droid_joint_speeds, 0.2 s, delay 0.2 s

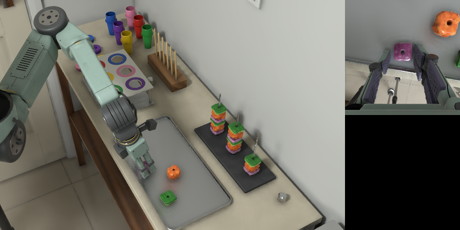R joints -62 106 86 141 91 83 -102, 580 -34 30, 22 9 -97, 36 -93 0, 44. Torso joints 605. Base. Camera 421 -857 1049, 21 68 -70, 95 -30 -1

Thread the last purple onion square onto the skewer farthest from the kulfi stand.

[0.00, 0.00, 0.00, 0.00, 0.00, 0.00, 0.00, 0.74, 0.000, 0.000, 0.000, 0.00]
